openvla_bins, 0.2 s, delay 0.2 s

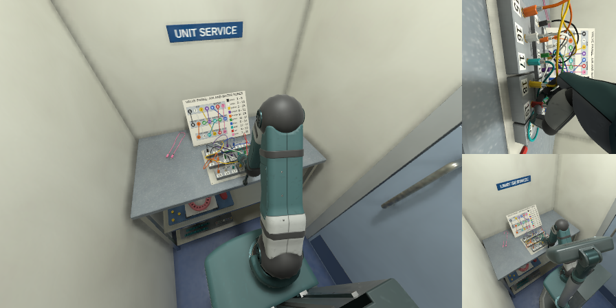R 100 53 907, 42 22 88, -67 -58 46, 0, tips 16 35 106, 19 57 109, 6 44 65. Base. Head -19 47. Camera 740, 0 -68 -73

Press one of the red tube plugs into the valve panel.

128 128 128 128 128 128 37 128 128 127 127 129 128 128 127 131 128 128 128 128 128
